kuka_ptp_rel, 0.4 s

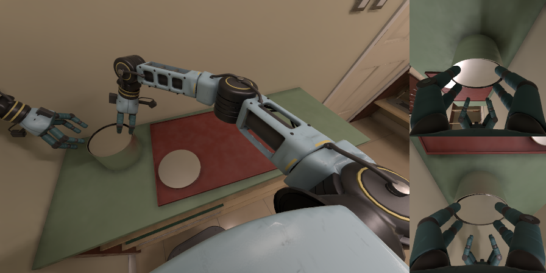R joints 87 4 -82 51 -83 72 54, 597 68 168, 8 44 -90, -99 16 -1, 58, tips 18 -37 131, 19 37 131, -19 37 131, -19 -37 131. L joints 84 33 -75 46 -74 91 6, 612 228 168, -4 -47 -88, 99 -11 2, 58, tips 19 37 131, 19 -37 131, -19 -38 131, -19 37 132. Torso joints 672. Base. Camera 123 -33 565, 56 -28 -78, -45 -89 0

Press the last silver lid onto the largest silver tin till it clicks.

R: PTP_REL {A1 0.27, A2 4.28, A3 1.63, A4 3.69, A5 2.54, A6 4.19, A7 -7.76}
R: GRIP(89.5)
R: SET_thumb({thumb_x -0.1, thumb_y -15.8, thumb_z 0.0})
R: SET_index({index_x 0.0, index_y 16.2, index_z -0.1})
R: SET_middle({middle_x 0.0, middle_y 15.9, middle_z 0.1})
R: SET_ring({ring_x 0.0, ring_y -15.7, ring_z 0.0})
L: PTP_REL {A1 -1.27, A2 7.93, A3 0.56, A4 17.49, A5 -0.06, A6 -4.31, A7 13.33}
L: GRIP(89.5)
L: SET_thumb({thumb_x -0.1, thumb_y 16.5, thumb_z -0.5})
L: SET_index({index_x 0.0, index_y -15.6, index_z 0.0})
L: SET_middle({middle_x 0.0, middle_y -14.7, middle_z -0.6})
L: SET_ring({ring_x 0.0, ring_y 15.8, ring_z 0.8})
